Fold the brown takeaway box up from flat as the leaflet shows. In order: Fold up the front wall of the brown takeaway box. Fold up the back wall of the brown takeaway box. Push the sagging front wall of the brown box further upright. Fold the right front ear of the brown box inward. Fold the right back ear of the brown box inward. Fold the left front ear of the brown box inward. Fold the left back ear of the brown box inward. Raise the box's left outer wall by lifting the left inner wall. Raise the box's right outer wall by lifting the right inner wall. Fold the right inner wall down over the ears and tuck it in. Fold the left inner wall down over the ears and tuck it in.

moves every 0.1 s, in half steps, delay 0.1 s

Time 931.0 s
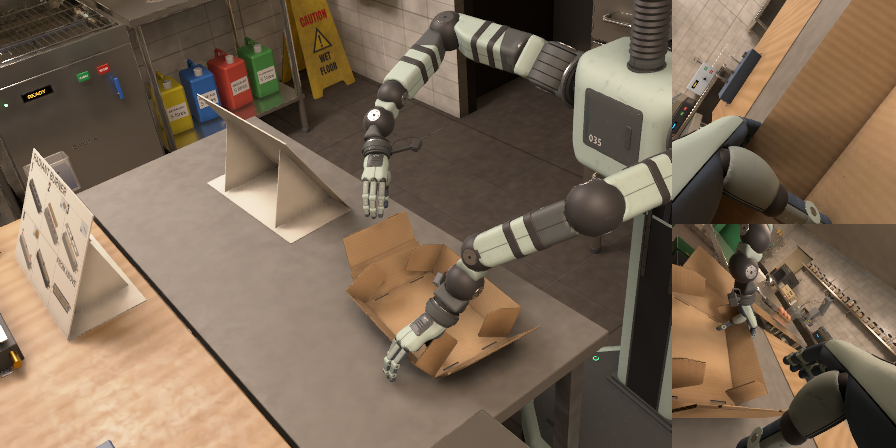C535 R492730584493591460485460410081t513489603i517588605m503590606r490590602e542673675 L498768505489599496592512538080t513511603i518410604m503410605r490410602e577680494

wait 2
Re502512506
Lt503492502
Re500522504
R501498502 L507516501497502503500
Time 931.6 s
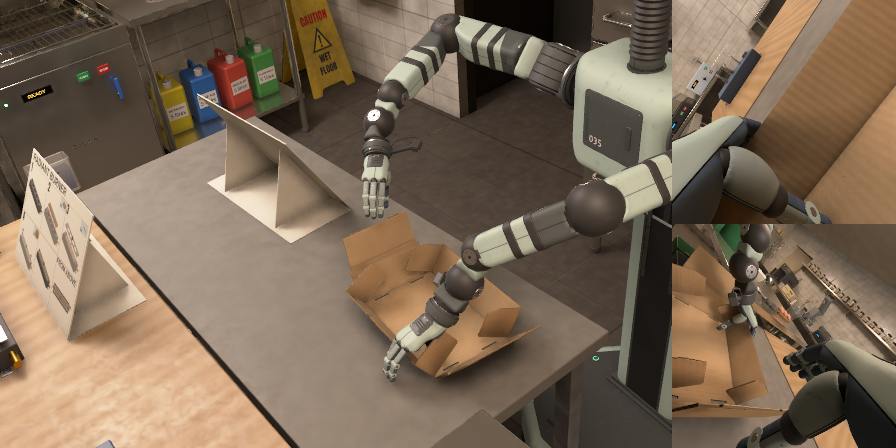C535 R492731584493591460485460410081t513489603i517588605m503590606r490590602e542675675 L498768505489599496592512538080t513511603i518410604m503410605r490410602e577680494

R500512530498506501500 L505516507497512508500e507514491
R499518557496510502500 L505514511498524512500
R498530581494512502500 L506514513497530512500
R499536590494514502500 L506514515497532514500
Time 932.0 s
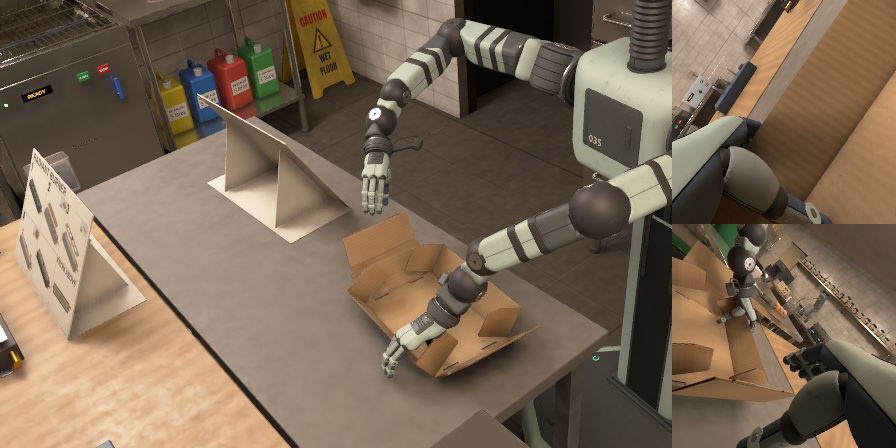C535 R491733593491591459481458411081t513489603i517588605m503590606r490590602e547679680 L498768507485599497595515528080t513511603i517410604m503410605r490410602e579680492

R506556585494520501500 L508514514497534514500t502491503
R512570569494526501500 L507514512499534513500i501501501
R524580546494530502500 L507514512499532513500t502491502
R533578521496532502500 L509514511499532513500t501492502
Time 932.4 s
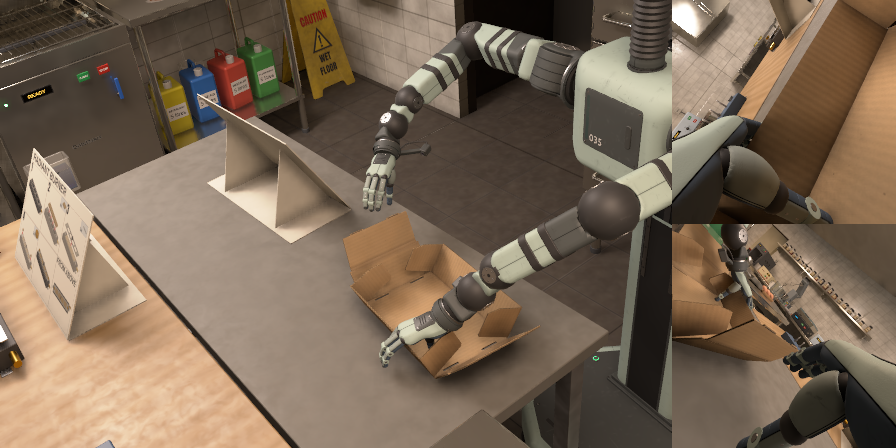C535 R492746609483588457468453418081t513489603i517588605m503590606r490590602e559686687 L498767509478597501597522506080t514510604i518410604m503410605r490410602e581678488

R547548482500534500500 L510514513497534514500t500492502
R559508446502534499500 L510514513497534514500
R562478426503532501500 L509516511499534513500t499493501
R557466419501532502500 L511516510499532513500t499494501i500498499
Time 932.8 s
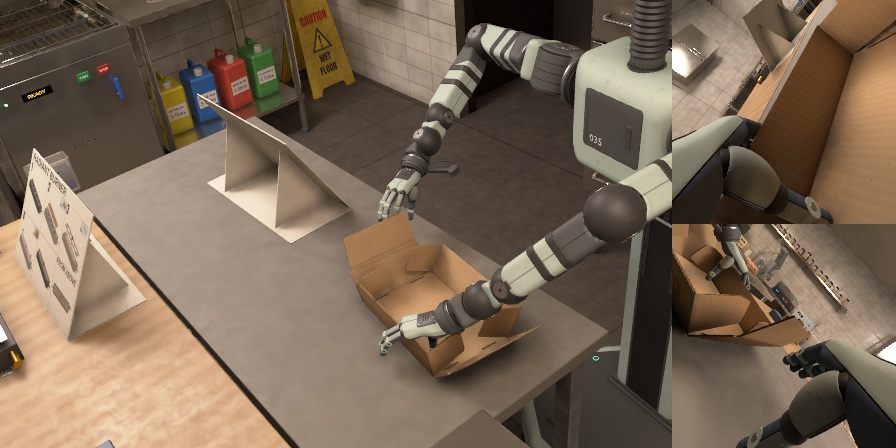C535 R504752602472588463447453430081t513489603i517588605m503590606r490590602e565689690 L498766512471595507594530481080t515508604i518413605m503410605r490410602e583679486

R552466419501530502500 L509516507500522511500
R547474421501526502500 Lt498496501i500497499
R542490430501518502500e374482410 Lt497496501
R538504436499514503500e383524391 Lt497497500i500496498
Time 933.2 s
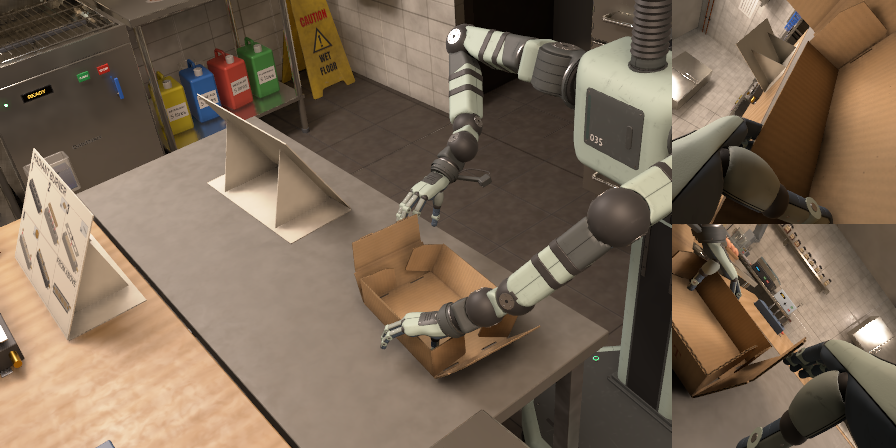C535 R513747588465588468436452440081t513489603i517588605m503590606r490590602e552685683 L499765513469595510591533473080t515507604i518413605m503410605r490410602e583679485

R535516446495512504500i501502499e407568385 Lt496496500i500497499
R530526454496510506500e442598396
R512524467498514505500e477600427 Lt496496500
R482510473499518503500e493564457 Lt495498500
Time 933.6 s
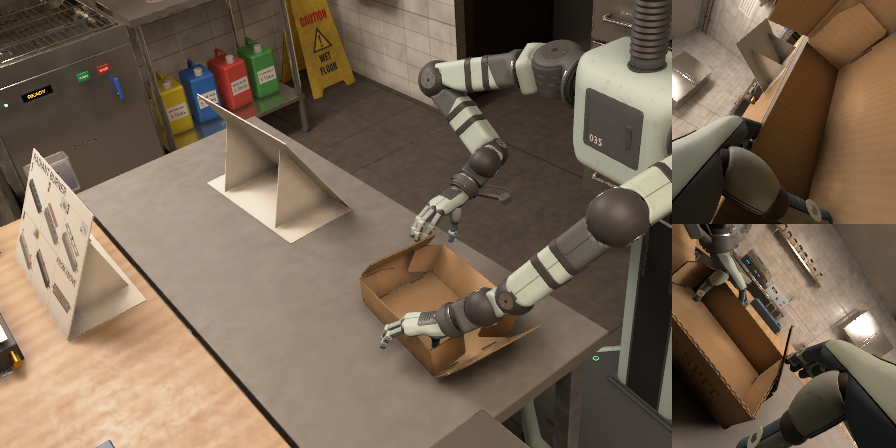C535 R520751577461587469432450446081t513489603i517589604m503590606r490590602e532696661 L499765514469595510591532473080t515508604i517409604m503410605r490410602e583679485

R458500473503516501500i502501500e492520477 Lt495498499
R447494468503510501500e489486490 Li501501501
R450492469e487468495 Li501502501
R459492476500502500500i502501500e490466502
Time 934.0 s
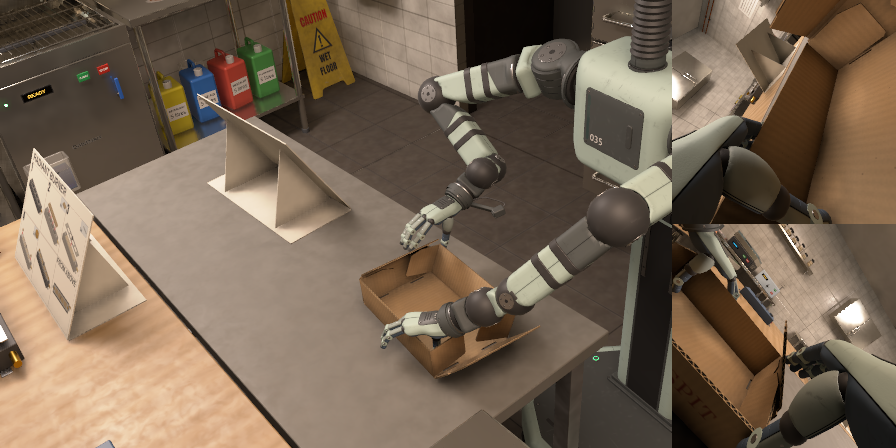C535 R512751572458587473427450453081t513488603i517590604m503590606r490590602e531704655 L499765514469595510591532473080t514508603i518409603m503410605r490410602e583679485

R472494486t500502501i502500500 Lt495498500
R486496493i502500500 Li500502501
R496498495501500502500i502500500
Rt500504501 Lt494497500i500502501
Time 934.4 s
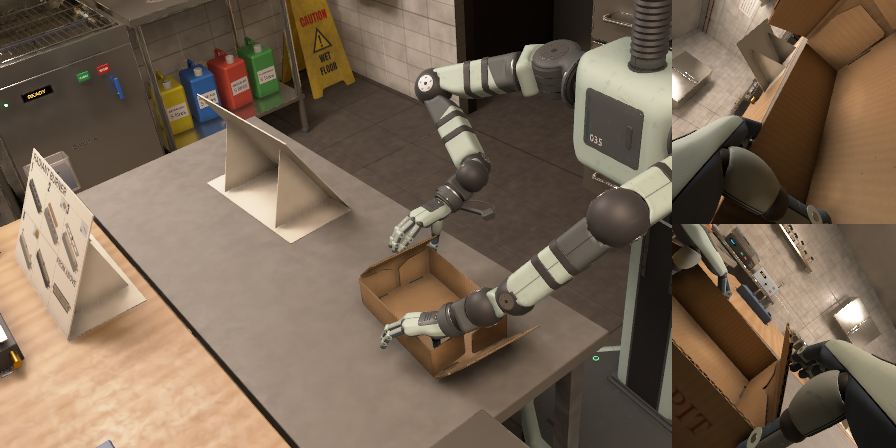C535 R508750569458587473427450454081t513487602i518590604m503590606r490590602e530698656 L499765514469595510591533473080t514508602i518410604m503410605r490410602e583679485

Rt500505501
Li501502501
Rt500505501
hold
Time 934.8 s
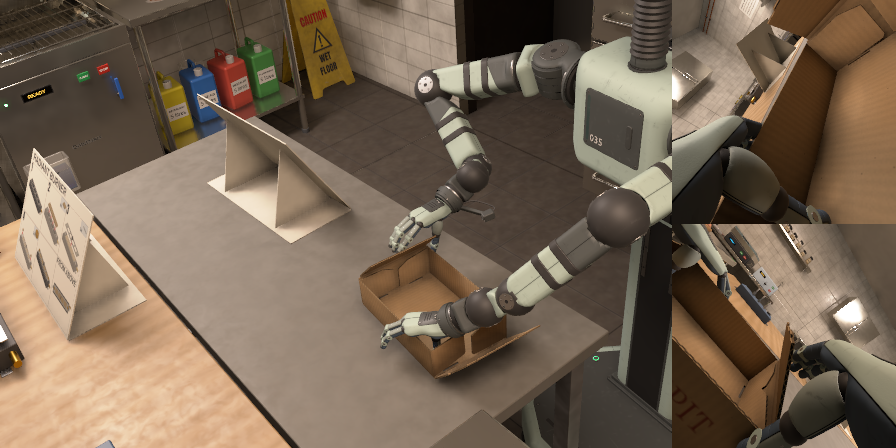C535 R508750569458587474427450454081t513489603i518590604m503590606r490590602e529699655 L499765514469594510591533473080t514508602i518411604m503410605r490410602e583679485

R501500493500490500500i501499501
R504500489501476497500
R505504487503466497500t501503501
R508510488506464493500t501504501i502499501
